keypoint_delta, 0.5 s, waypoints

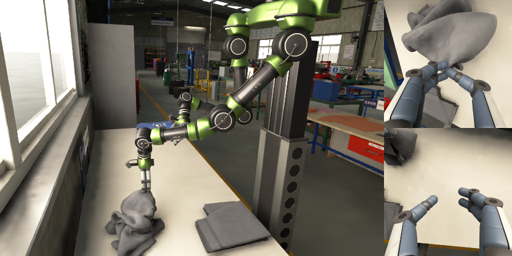R -88 464 1323, -40 91 -13, -51 -11 85, 39, tips 0 -29 145, 12 28 147, -12 28 147. L -189 593 1023, 10 93 -36, -24 37 90, 0, tips 0 4 141, 12 -8 145, -12 -6 144. Base. Camera 746, 1 28 96, 100 -3 0

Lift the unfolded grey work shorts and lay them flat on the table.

R501499500501501497497500504t500500500i500501500m500501500 L546318493382477499385482498t500480488i500520490m500518491 B500500500
